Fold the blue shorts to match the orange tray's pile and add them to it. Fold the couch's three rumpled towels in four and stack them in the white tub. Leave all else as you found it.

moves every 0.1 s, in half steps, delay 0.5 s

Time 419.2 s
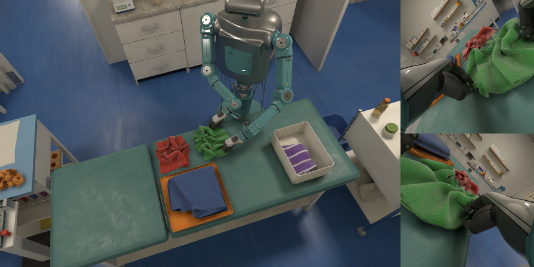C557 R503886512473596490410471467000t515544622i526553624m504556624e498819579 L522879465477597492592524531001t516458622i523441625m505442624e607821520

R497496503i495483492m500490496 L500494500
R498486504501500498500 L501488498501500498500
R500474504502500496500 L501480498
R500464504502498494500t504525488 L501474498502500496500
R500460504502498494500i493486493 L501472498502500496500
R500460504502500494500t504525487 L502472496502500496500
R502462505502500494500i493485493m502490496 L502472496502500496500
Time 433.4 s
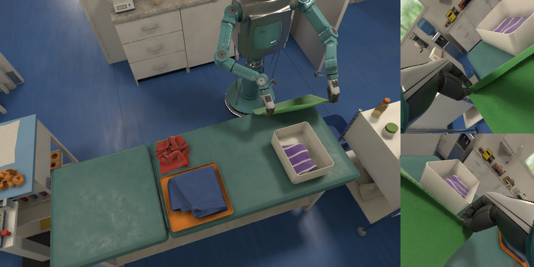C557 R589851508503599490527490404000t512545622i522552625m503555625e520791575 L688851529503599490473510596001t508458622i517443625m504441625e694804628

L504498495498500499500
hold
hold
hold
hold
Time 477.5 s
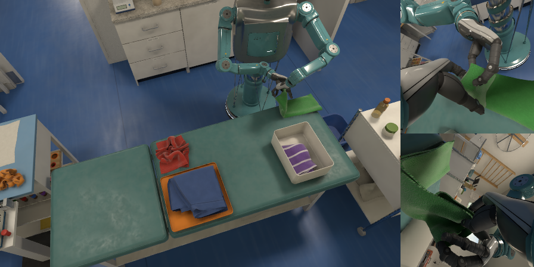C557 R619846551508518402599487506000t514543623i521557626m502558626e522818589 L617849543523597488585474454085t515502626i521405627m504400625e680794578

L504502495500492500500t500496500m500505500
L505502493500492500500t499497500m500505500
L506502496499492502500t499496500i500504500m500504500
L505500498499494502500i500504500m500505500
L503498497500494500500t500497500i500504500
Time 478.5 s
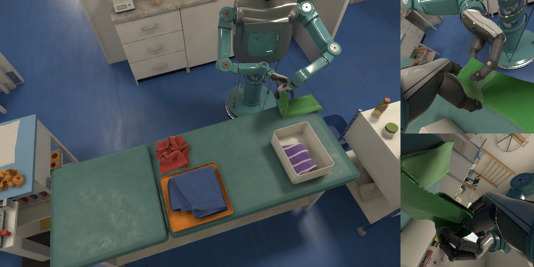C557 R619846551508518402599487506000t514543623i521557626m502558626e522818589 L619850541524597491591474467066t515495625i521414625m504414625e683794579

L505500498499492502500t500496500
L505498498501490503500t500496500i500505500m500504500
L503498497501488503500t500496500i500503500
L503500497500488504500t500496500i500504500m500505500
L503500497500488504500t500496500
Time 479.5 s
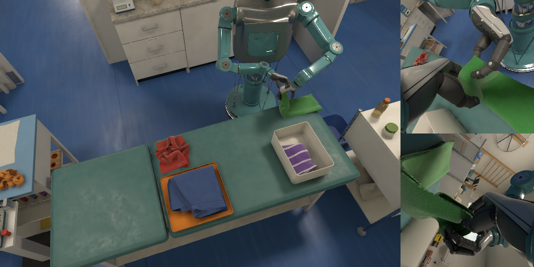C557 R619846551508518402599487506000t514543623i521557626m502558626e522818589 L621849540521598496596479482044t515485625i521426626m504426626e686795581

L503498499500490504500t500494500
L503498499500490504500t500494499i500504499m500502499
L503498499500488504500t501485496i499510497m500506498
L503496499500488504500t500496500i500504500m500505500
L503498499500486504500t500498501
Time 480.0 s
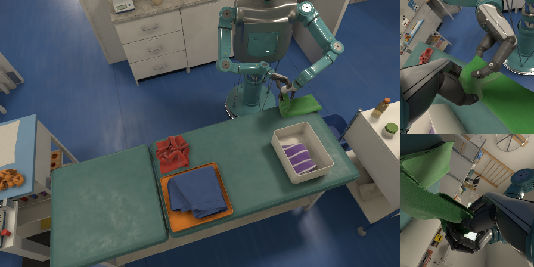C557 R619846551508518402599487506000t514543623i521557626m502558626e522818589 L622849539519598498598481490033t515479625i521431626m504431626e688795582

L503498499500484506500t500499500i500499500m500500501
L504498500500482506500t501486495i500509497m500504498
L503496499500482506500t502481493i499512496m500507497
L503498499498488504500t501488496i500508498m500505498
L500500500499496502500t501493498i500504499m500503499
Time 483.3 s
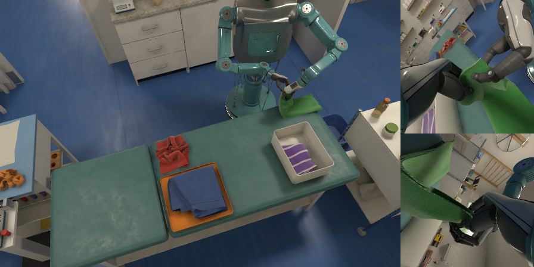C557 R619846550508518402599487506000t514543623i521557626m502558626e522818589 L623849540502600500597498525002t514460623i518443624m504443625e697798592

Rt501500500i500496498m502498499 Li498518492m500511495
Rt500487501i500506499m501506499 Lt503472487
Rt500485501i500507499m501507499
Rt500487501i500507500m501507499
Ri500505500m500503500
Rt500499500i500501500
Rt500499500i500502500m500502500 Li498519491
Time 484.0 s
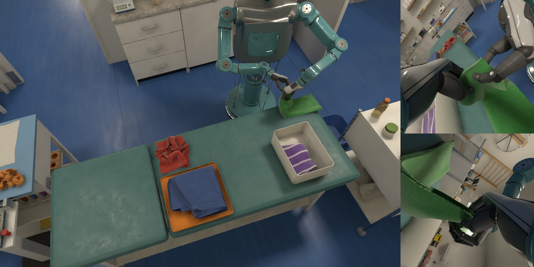C557 R619846551508518402599486506003t515541623i521559626m503559626e522818589 L623850540503600500597498525002t516460623i523444624m504443625e697798592

R499500502
R498500504t500496500i500504500m500505500 Lt503472486
R499500508 Li492513494m501512495
R497498512t500496500i500504500m500504500 Lt504472486
R496498516t500497500
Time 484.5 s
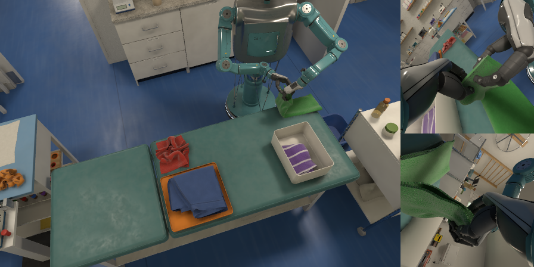C557 R619846551508518402599486506024t515527624i521566625m504566625e522818589 L623850540503600500597498525002t516460623i522443625m504443625e697798592

R495498517t500496500i500504500m500503500 Li495515493
R495496522m500503500 Lt505472486
R493494527 Li498517492
R491494533
R490494535e493506506
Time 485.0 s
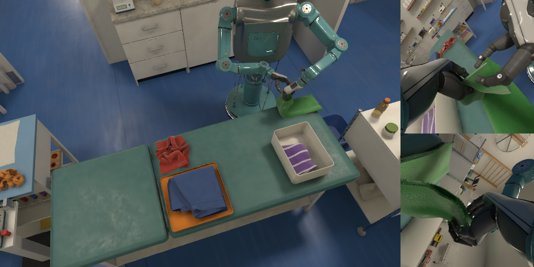C557 R619846553508518402599487506033t515523624i521571625m504571625e521819590 L623850540503600500597498525000t514459623i524447624m504444625e697798592

R487492536501500498500e491506507 Lm501513494
R482490538500502494500e486510512 Lt506471486
R478488536501504487500
R482490527501506487500
R490496513501504492500
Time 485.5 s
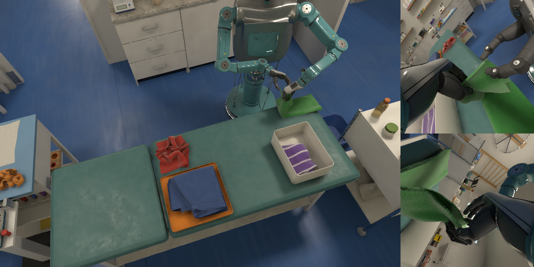C557 R617845560508518402599486506039t515520624i521574625m504574625e520820592 L623850540502600500597498525000t513460623i521447624m504443626e697798592

hold
hold
R500500500
hold
hold
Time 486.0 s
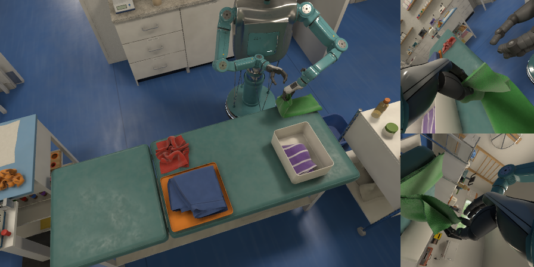C557 R613842568507518402598479503040t515520624i521574625m504574625e516823595 L623850540502600500597498525000t513460623i521447624m504444626e697798592

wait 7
L508494501500500504500
L517488505500500506500
L529484508498500510500
L537482509497502512500e535484530
L543484511497502512500
L542490513496500514500
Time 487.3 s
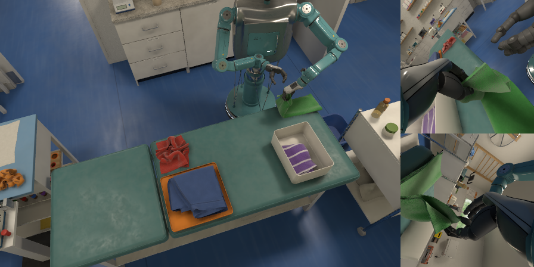C557 R612842568507518402598478503040t515520624i521574625m504574625e516823595 L623849540501600500597499525000t513460623i521447624m504444626e698798592

L542496513498500514500
L544502514498502516500
L544506514498502516500
L544508514496500516500
L544508514496500516500t506471486
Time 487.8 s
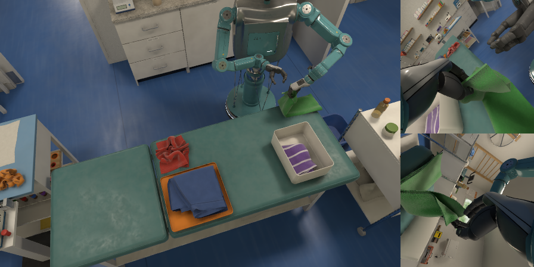C557 R612842568507518402598478503040t515520624i521574625m504574625e516823595 L631845542493600498597508524000t513460623i521447624m504444626e705795598

L544510514498500516500
L544512514498502516500
L542516513495502517500
L540520513495500517500
L538524512498500516500i498517492
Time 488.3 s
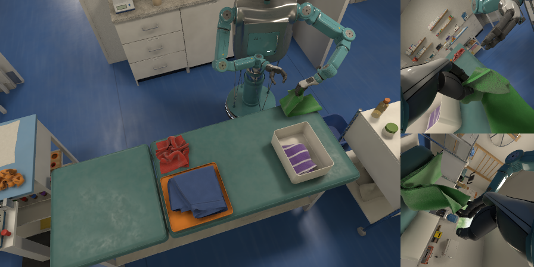C557 R612842568507518402598478503040t515520624i521574625m504574625e516823595 L643846546477597494594524523000t513460623i521447624m504443626e713794611

L532524511498502514500
L526522511496502514500
L520516509498500510500i493515493
L516512504500500506500t503470485i492514493
hold
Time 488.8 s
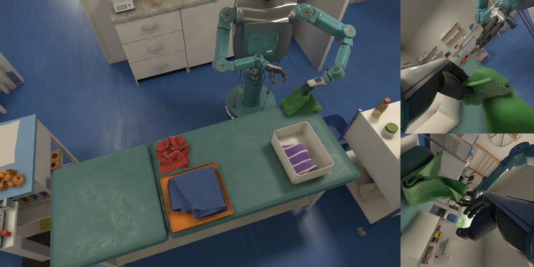C557 R612842568507518402598478503040t515520624i521574625m504574625e516823595 L654851549462592491590539521000t514459623i523447624m504443626e716795619

L502502501i495516492m501513494
Li501518492
hold
hold
hold
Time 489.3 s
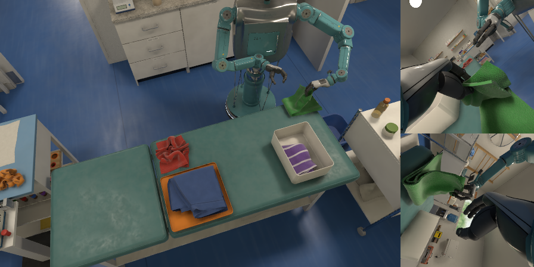C557 R612842568507518402598478503040t515520624i521574625m504574625e516823595 L658854551455589490586546520000t512459623i519446624m503444626e715798621

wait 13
L506504502498500504500
L513510505497500507500e499502502
L523516507497500512500
L528518510496500516500
L528522510498500516500i498518491
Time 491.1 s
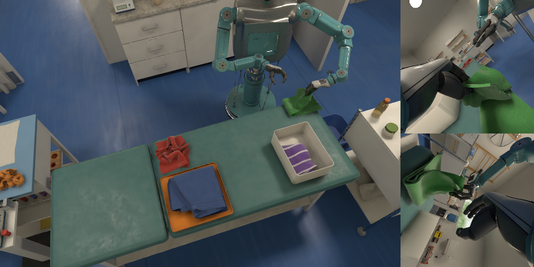C557 R612842568507518402598478503040t515520624i521574625m504574625e516823595 L658854551455589490587546520000t513459623i521447624m503444626e715798621

L528524510496500516500e482536508
L527524509496500516500e476544505
L524526510498500516500e473542502
L525526508498500514500e470540494
L523528507497500512500e468538489
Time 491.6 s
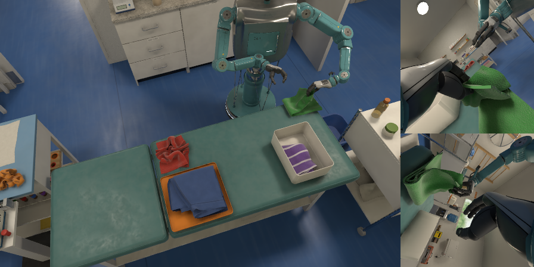C557 R612842568507518402598478503040t515520624i521574625m504574625e516823595 L663858553447584488582555518000t513459623i521447625m503444626e714801622

L519528506497500512500e470530483
L516524504498500510500m502514493
L512518503499500508500
L507512503
L504506502499500502500
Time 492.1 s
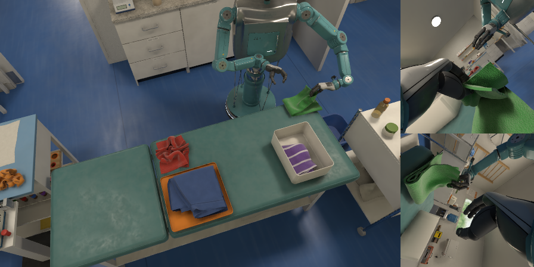C557 R612842568507518402598478503040t515520624i521574625m504574625e516823595 L670864555435575486573566516000t513459623i521447625m503444626e707812622

hold
hold
hold
hold
hold
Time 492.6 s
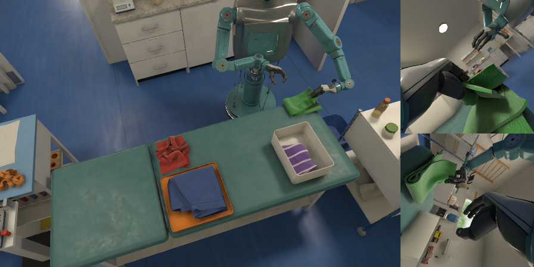C557 R612842568507518402598478503040t515520624i521574625m504574625e516823595 L672868556430570484568572515000t513459623i522447625m505444627e702816618

L499500502
L500500504 B502501499
L502500512 B503501497
L502500516500498500500 B505502496
L502500520 B507503495
L503498525499498502500 B509504494
L501500529499496502500 B510505493
L501500535 B512505492
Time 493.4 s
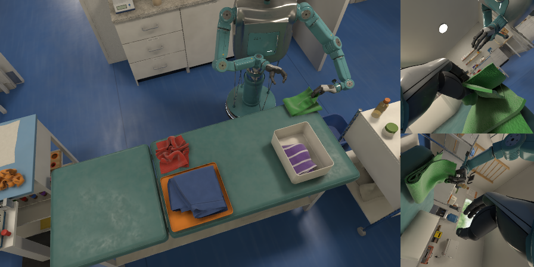C557 R612842568507518402598478503040t515520624i521574625m504574625e516823595 L673868556430570484568572515000t513459623i522447625m505444627e703815618

L502500538500496500500 B513505491
L503500540500496500500 B513506490
L502500542 B514506490
L504500543499496502500e519480536 B514506490
L502500542e519478536 B514506490
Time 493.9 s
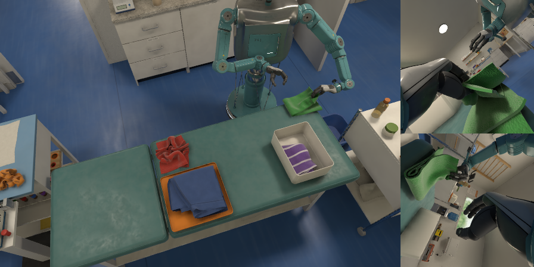C557 R612842563505518402598478501040t515520624i521574625m504574625e517823592 L673869556430569484568572515000t513459623i522447625m505444627e708814619

L502500542502496501500e517480537 B514506489
L503500540500496500500 B514506490
L502500538500496500500 B513506491
L502500536 B512505491
L501498533499498502500 B510505492
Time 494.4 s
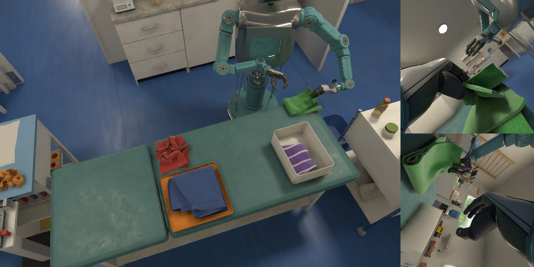C557 R611842554501518402598478497040t515520624i521574625m504574625e517823587 L673869556430569484568572515000t513459623i522447625m505444627e715810617

L499500528499498502500 B509504494
L501500524500498500500 B507503495
L501500518500498500500 B506503495
L499500513 B504502497
L501500507
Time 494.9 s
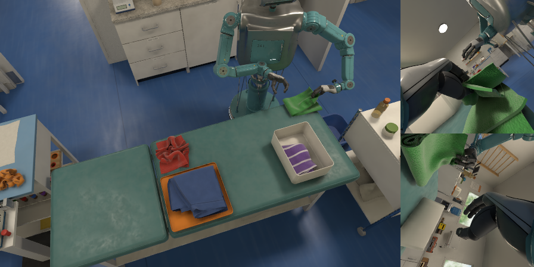C557 R611842547498518402597478494040t515520624i521574625m504574625e518823583 L673869555430570484568572515000t513459623i522447625m505444627e719807615

hold
hold
hold
hold
hold
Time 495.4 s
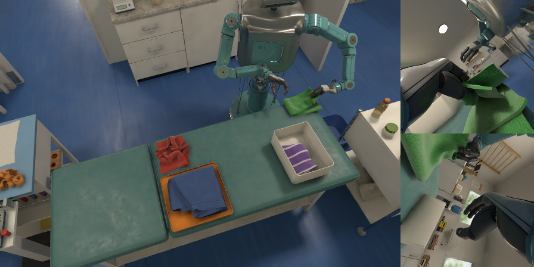C557 R610842542496518402597478492040t515520624i521574625m504574625e518823581 L672869556430569484568572515000t513459623i522447625m505444627e721804613

L504502500500498500500
L509508499e493510506
L514514497500496500500e488518508
L517516496500494500500e486522507
L519518497500492500500e486520507
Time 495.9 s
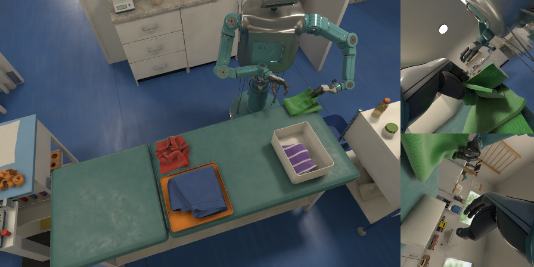C557 R610842543496518402597478492040t515520624i521574625m504574625e518823581 L673868556430569484568572515000t513459623i522447625m505444627e721804613

L516520498500492500500e487520505
L514522497501492498500e485522505
L514522497501494498500e484522502
L511522500500494500500e485522500
L507520499e485520500
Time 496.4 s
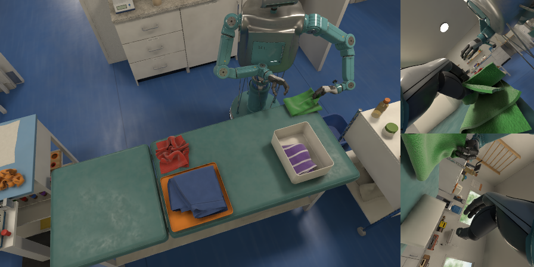C557 R610842543496518402597478492040t515520624i521574625m504574625e518823581 L676872555430569481567572518000t513459623i522447625m505444627e718808615

L504514500500496500500e487518501
L503510499e488512502
L503506499e494508500
hold
L500500500
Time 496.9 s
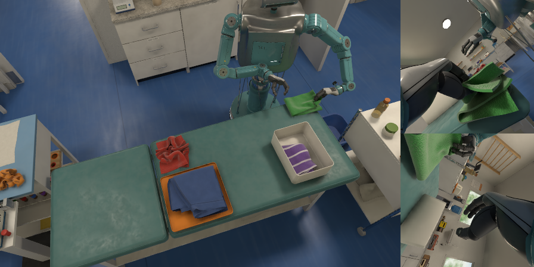C557 R610842543496518402597478492040t515520624i521574625m504574625e518824581 L679877555432569477566572521000t513459623i522447625m505444627e714814615

hold
hold
hold
R490496492500504494500 L498496499505502487500t505473487i498516492m500513493e511486511
R482492482501510487500 L496492498509506478500t504485494i499508496m500508495e516478518
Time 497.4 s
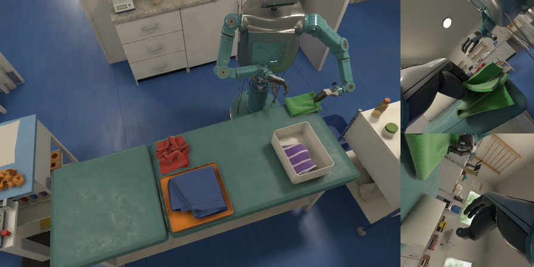C557 R610842543496518402597478492040t515520624i521574625m504574625e518824581 L680879554432570477566572522000t513459623i522447625m505443627e713816615

R469486470502514479500 L498492499505504487500t502501500i499498500m500500498e506490511
R462482460503518473500 L503498499500500500500t502504501i499496501m500499499e494508504
R457480458502520470500 L504500500498500504500t502508501i499493501m500496499
R456480460502522470500 L504498502t502505501m500499499
R453480463502522470500 L504498502t502508500i500493500m500495499
R452480469502520470500 L506498502t500502500i500498500m500498500
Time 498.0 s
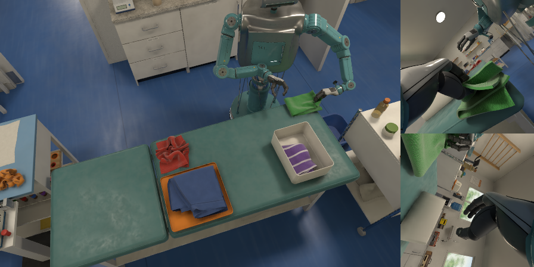C557 R606841539492520402594470486040t515520624i521574625m504574625e516824582 L680878554439577481573564523001t513460624i522446625m504442626e715813618

R451480473500520470500e485500509 L506498502t500503500i500497500m500496500
R448482478502522468500e487500510 L506498502499500502500t499501500
R448482485506520470500 L510498502498500504500t500503500i500497500m500497500
R446480488510518472500 L514500504498500506500t500502500
R443480491515518476500 L513500505498500506500t500503500i500497500m500497500
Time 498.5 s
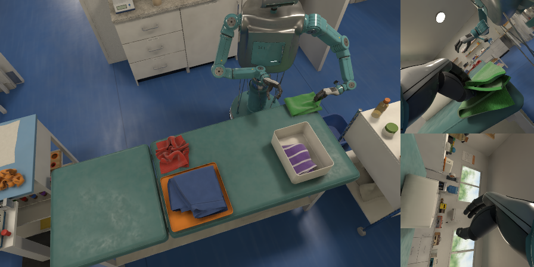C557 R594836529480526405579447469040t515520624i521574625m504574625e512824585 L681878555437576481572566523017t516470625i521437626m504437625e714814618

R442480493521516476500 L513500505498500506500m500498500
R440478492525514478500e465486507 L516500504500500506500t500503500i500497500m500497500
R440478492525514478500e464482504 L516500504i500499500m500499500
R438480492523516477500e465482507 L516500504498500504500t500504500i500497500m500497500
R438480493523516475500e463480511 L516498504t500502500i500498500m500499500
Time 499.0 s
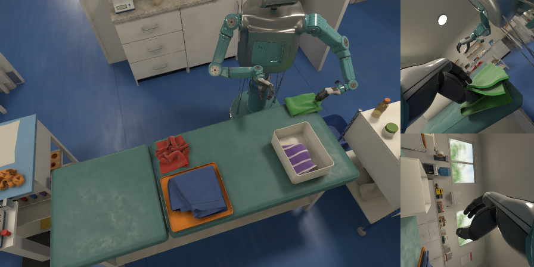C557 R579831525472539412555432452040t515520624i521574625m504574625e506824588 L683877556435573480570568522023t515472625i521434626m504434625e713815617

R435480494525514476500e459476509 L517500505499500502500t500503500i500496500m500496500
R433480494525514478500e457472510 L517500505499500502500i500498500m500498500
R433482494525514478500e456470512 L516502504498500504500t500504500i500497500m500496500
R432482496523514477500e455466514 L516500504t500502500i500499500m500499500
R430482497523514475500 L515500506501500503500t500504500i500497500m500497500
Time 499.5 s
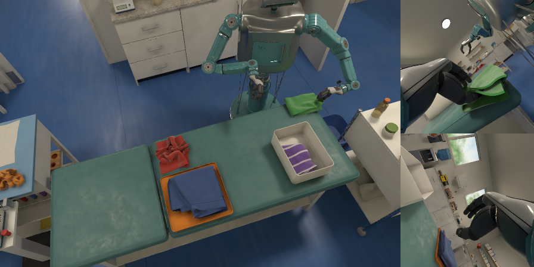C557 R563827524473563427533435431040t515520624i521574625m504574625e496820591 L687877557432570479567571521031t515476625i521430626m504430625e713816615

R427482498525516476500 L516500504t500502500i500498500m500499500
R427482498525516478500 L514504504499500502500t500504500i500496500m500496500
R428484500525514478500 L512506503498500504500t500501500i500498500m500498500
R435486501522512479500 L509506504498500506500t500504500i500496500m500496500
R443488502518510484500 L509506504
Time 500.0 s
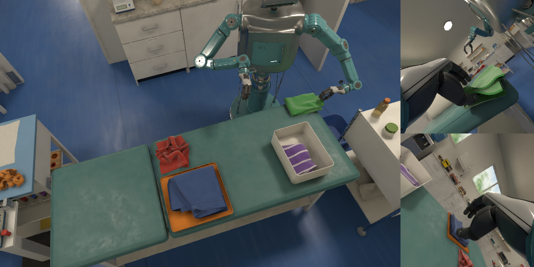C557 R546822524481582446510447416040t515520624i521574625m504575625e484811594 L692877558430568478565573521038t515480625i521427626m504427625e712816612

R456492501514508488500 L509508504498500504500
R469494502510506491500e480470516 L508508501
R482496501505504493500
hold
hold
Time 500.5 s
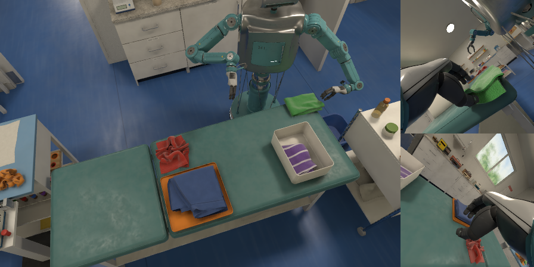C557 R528819525493594466491466407040t515520624i521574625m504575625e473800602 L695878559428566477563576520047t515484625i521422626m504422625e711818608

hold
hold
L498502504500504500500t500502500i500498500m500498500
L498506506500506500500
L496510505t501507500i500493500m500493500
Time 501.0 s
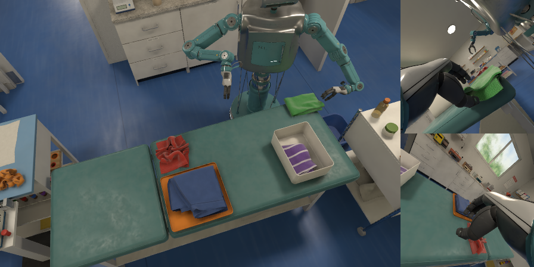C557 R524818525496595470487470405040t515520624i521574625m504575625e470796604 L696879559427565477562576519049t515485625i521421626m504421625e709819604

L494510504t501502500i500498500m501498500
L493510506t500506500i500494500m501494500
L495510507501500498500t500503500i500498500m500498500
L495510507t500508500i500493500m500493500
L495510507t500503500i500498500m500497500
L496510505t500507500i500493500m500493500
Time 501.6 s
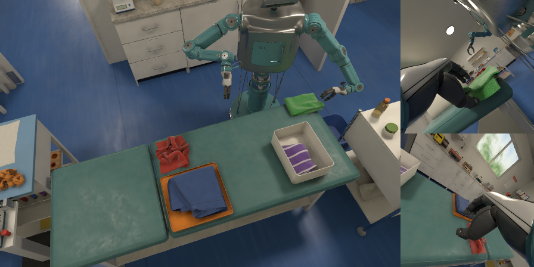C557 R524818525496595470487470405040t515520624i521574625m504575625e470796604 L695881560427565479562576518058t515490625i521416626m504416625e708820602

L496510505t500503500i500497500m500496500
L496510505t500505500i500494500m500494500
L496510505501500498500t500504500
L491510501t500504500i500496500m500496500
L487508499t500504500i500497500m500496500
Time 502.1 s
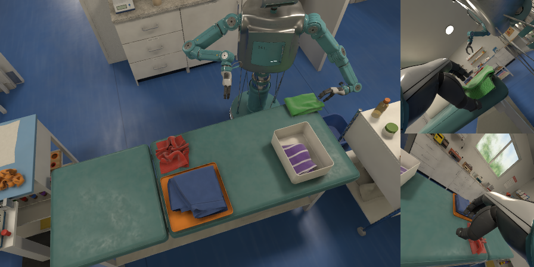C557 R524818525496595470487470405040t515520624i521574625m504575625e470796604 L694883562427565479563576518071t515496625i521410626m504410625e707821602

L486506496i500497500
L486506496
L484506496
L486506496i500501500
L484504496t500497500m500501500
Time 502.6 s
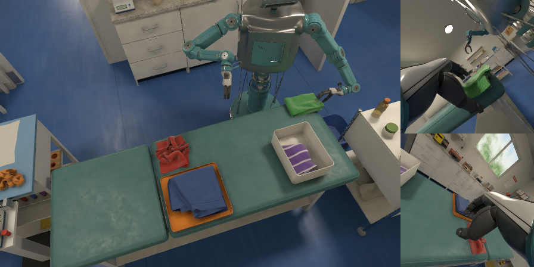C557 R524818525496595470487470405040t515520624i521574625m504575625e470796604 L692886563428566479563575518085t515503625i521403626m504403625e706822602

L483502495t500500499m500501500
L481500494t500498500
L481500494t500501500i500499500
L479500493t500501500i500500499
L478500495
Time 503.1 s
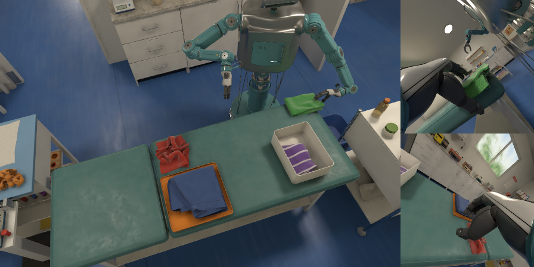C557 R524818525496595470487470405040t515520624i521574625m504575625e470796604 L688887562428566479563575518087t515504625i521402626m504401625e705823604

L480500496
L481500494
L482500492
L481500494
L480500496
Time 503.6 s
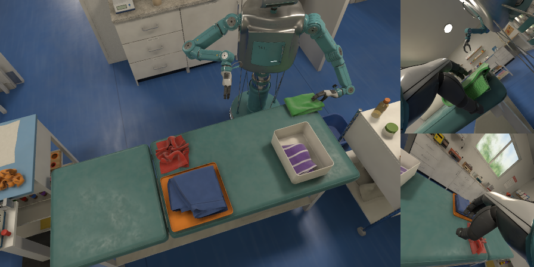C557 R524818525496595470487470405040t515520624i521574625m504575625e470796604 L682887560428566479563575518087t515504624i521403625m504402625e705824608

L480500496
L481500494
L483500495
L488500497
Lt500499500
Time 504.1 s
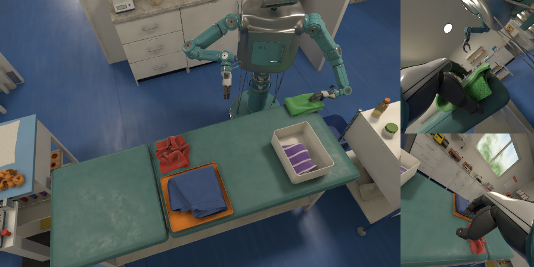C557 R524818525496595470487470405040t515520624i521574625m504575625e470796604 L677887559428566479563575518087t515505624i521402625m504402625e704824611

hold
Lt501497501
hold
L500500500i500505501m500505500
L504498500501502498500t500490501i500507501m500502500
